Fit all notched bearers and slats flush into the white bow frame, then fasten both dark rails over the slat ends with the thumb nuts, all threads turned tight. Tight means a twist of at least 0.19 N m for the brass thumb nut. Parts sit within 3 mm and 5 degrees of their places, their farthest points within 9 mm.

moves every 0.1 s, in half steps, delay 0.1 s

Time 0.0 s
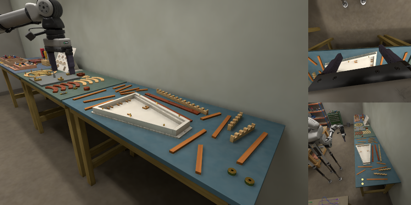C523 R404541431500600500415500552110e318506430

hold
B503499499
B511497496
B523493492
B536490487
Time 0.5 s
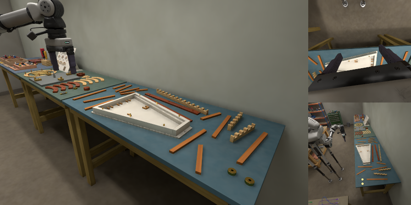C523 R408541433500600500415500553110e322507433

B547486484
B555484481
B560482479
B564481477
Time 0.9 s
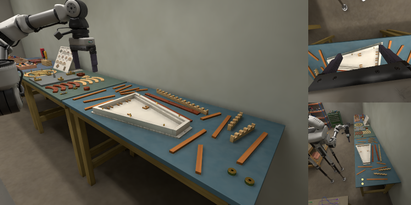C523 R432541443500600500418500558110e345507448

B566480476
B565480476
B562481477
B557483480
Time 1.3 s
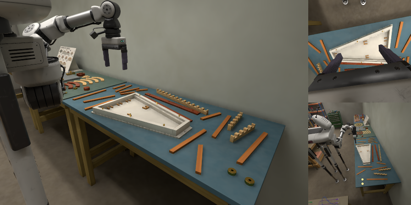C523 R462541455500600499422500563110e375506465

B550485483
B540488486
B530491489
B518495493
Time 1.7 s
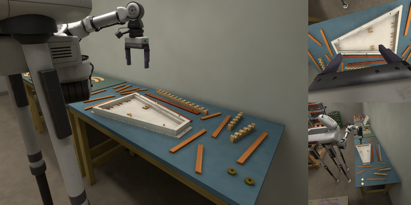C523 R482541461500600499425500566110e396506476

hold
hold
hold
hold
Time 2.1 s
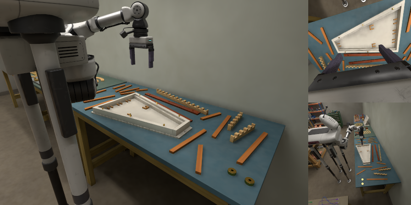C523 R483541461500600500425500567110e398506476

hold
hold
hold
R525502493500500500460
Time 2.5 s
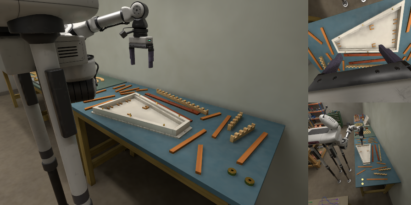C523 R483541462500600499425500567110e398506476

R552506485500502500460
R582512476500504500460e587494526
R599522471500504500500e610508534
R612536467501506498500e622510530
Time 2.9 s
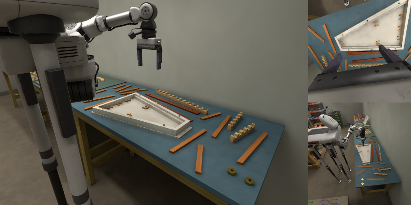C523 R498544458499600499427500568097e414505481

R617548465501506498460e631530530
R618556463501506498460e630536521
R617562465501506498464
R612566467501506498500
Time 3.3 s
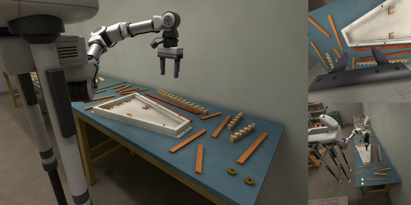C523 R522555450499600500430500571070e440511485

R609570468501508498500
R609572468499508497500
R611574469499506497500
R611572469501506498500
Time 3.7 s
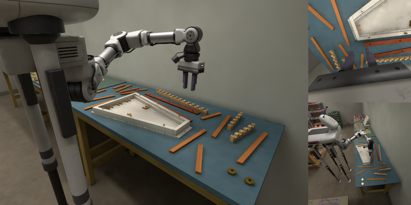C523 R544569444499600499433500574034e463517482

R609572468501506498500
R612570467501508498500
R614566468501508498500
R616562467499506497500
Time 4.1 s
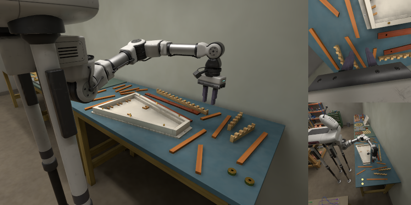C523 R567583437499600500437499578034e484526472

R619556466499506497500
R616548467501506498500
R611540469501506498500
R594540473
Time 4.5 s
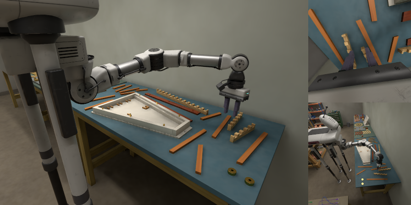C523 R590594430499600500440500580034e504534455

R576540480501502498500
R546540489501502498500
R521536496
R507522503
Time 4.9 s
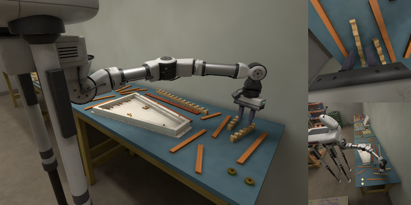C523 R601602427499600500442500581034e512540442

R501510503
hold
hold
R504516502
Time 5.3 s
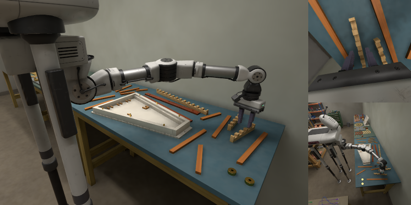C523 R601603427500600500442500581034e512541442

R506532502
R504544502
R502544501
R500540500
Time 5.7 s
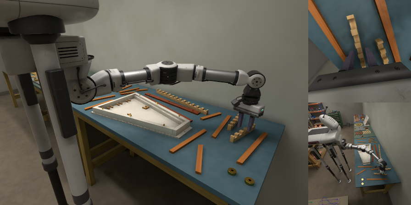C523 R601611428500600500442500581034e513545441

R500528500
R500516500
hold
hold
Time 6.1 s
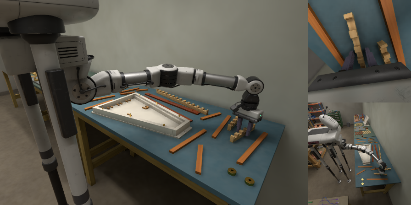C523 R601615428500600500442500581034e513547441

R500498500500500500466
hold
hold
hold
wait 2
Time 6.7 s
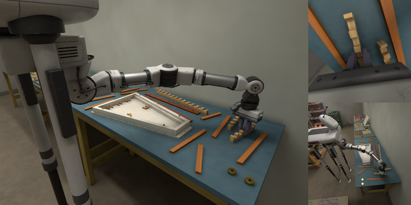C523 R601614428500600500442500581015e513547441

hold
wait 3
R500480500
R500458500
R499430502
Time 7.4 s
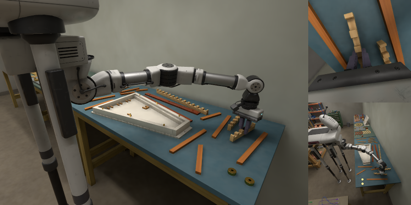C523 R602610428500600500442500581014e513545441

R491414505500498500500
R461416525500490500500
R428432547500480500500
R404460568500470500500
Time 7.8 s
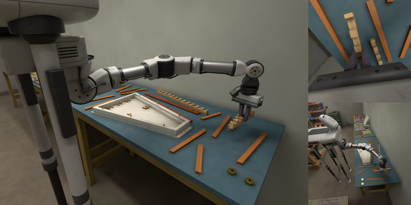C523 R594595432501600501436500577014e506536452

R393484572499464502500
R389500572499460502500
R389502572499458502500
R388502574499456502500
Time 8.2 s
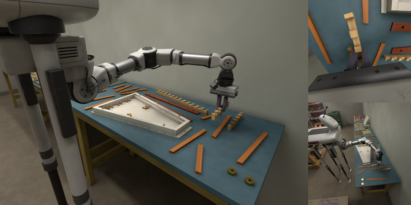C523 R572592447501600501418500557014e486531473

R391502573497454501500
R391502573497452501500e389478557
R391502573499452502500
R391502573499452502500
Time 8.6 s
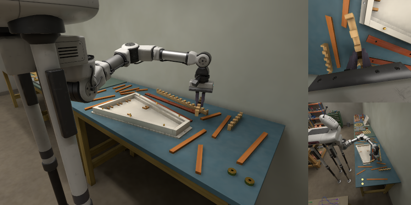C523 R550592461500600500404500527014e463526485

R391500571500452500500
R391500571500452500500
R393500572499452502500
R393500572499452502500
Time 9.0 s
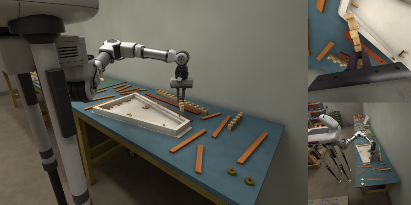C523 R528592476500600500400500493014e439524490

R393500572500454500500
R391500571500454500500
R391500571500454500500
R391500571499456502500
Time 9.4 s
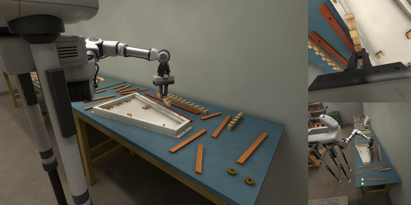C523 R506592490501600500408500461014e416522488

R391500571499456502500
R391500571499458502500
R393502572502460501500
R402506567502466501500
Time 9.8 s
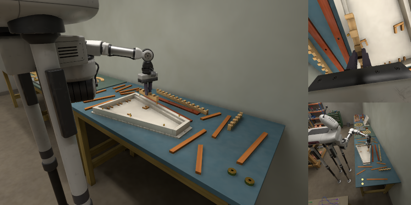C523 R483593505500600500424500435014e397521482

R412514558500472500500
R436528542500482500500
R457538529500490500500
R479536513
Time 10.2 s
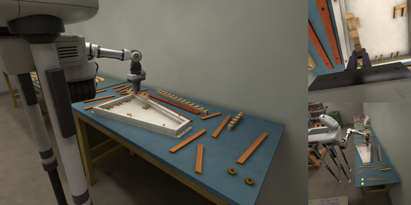C523 R469598514500600500434500425014e388524479

R491526505
R500514500
hold
hold
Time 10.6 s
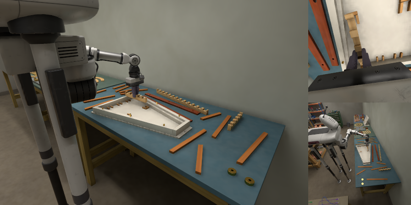C523 R468601515500600500434500425014e387526479

hold
R503502497497500501500
R504504495
R503508497497500501500
R501512498
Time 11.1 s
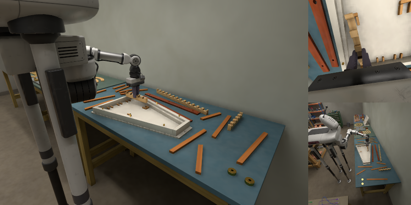C523 R469602514500600498434499425014e388526480

R500516500
R500520500
R499522502
R497524503
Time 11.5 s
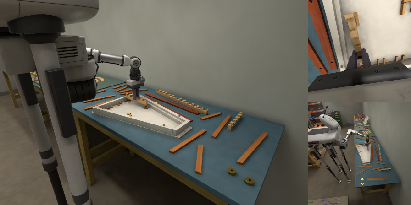C523 R469606514500600498434498425014e388528480

R497524501
R500522500
R500518500
R500514500
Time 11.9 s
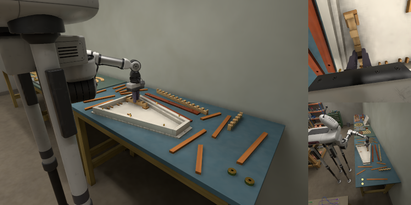C523 R469611514499600498434498425014e388530481

R500508500
hold
hold
R500506500500500500510
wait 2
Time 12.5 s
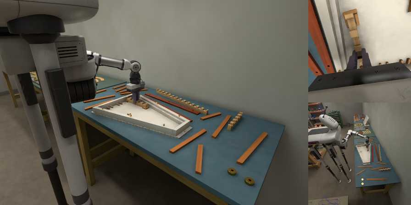C523 R469611514500600499434499425015e388531481

hold
hold
hold
hold
hold
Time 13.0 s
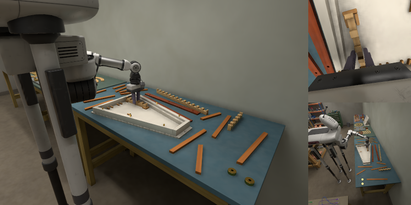C523 R469612514500600498434499425024e388531481

R500476500
R502452501500500500509
R518432503500502500500
R541428506
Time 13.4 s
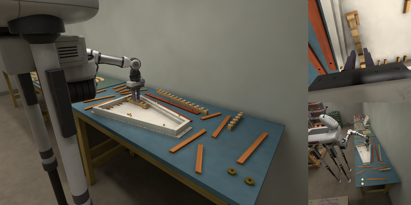C523 R470604514500600498434499425031e389527480

R574442514500506500500
R602464520500508500500
R619484522500510500500
R622496524500512500500
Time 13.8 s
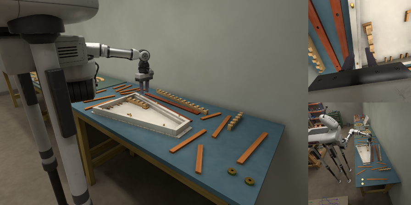C523 R489595518499600498430498428033e406525487

R621500523501512498500
R621500523503512499500
R621500523503512499500
R621502523503514499500
